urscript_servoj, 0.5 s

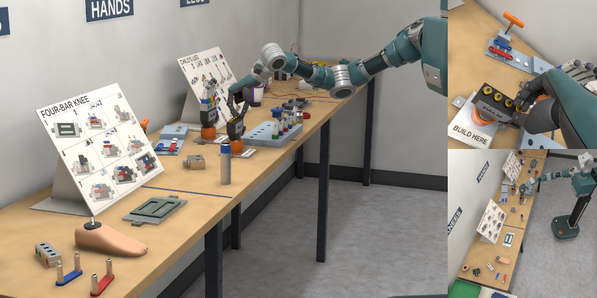R joints 50 34 -38 90 22 -89 53, 662 -227 910, 4 0 -100, 90 -43 4, 5, tips 15 36 125, 24 58 126, 6 55 125, -10 43 56, -22 41 51. Torso joints 665. Base. Camera 881 2037 1408, -7 -96 -26, -100 7 0
servoj([0.8701, 0.5892, -0.6625, 1.5684, 0.3839, -1.5561, 0.9186])
rq_move(241)
set_thumb([0.015, 0.036, 0.125])
set_index([0.024, 0.058, 0.126])
set_middle([0.006, 0.055, 0.125])
set_ring([-0.010, 0.043, 0.056])
set_little([-0.022, 0.041, 0.051])
set_torso([0.665])
set_base([0.000, 0.000, 0.0000])

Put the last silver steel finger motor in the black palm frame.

servoj([0.8834, 0.5886, -0.6581, 1.5722, 0.3909, -1.5733, 0.9126])
rq_move(236)
set_thumb([0.015, 0.035, 0.125])
set_index([0.024, 0.059, 0.126])
set_middle([0.006, 0.056, 0.124])
set_little([-0.021, 0.041, 0.051])
set_base([0.000, 0.000, -0.0003])
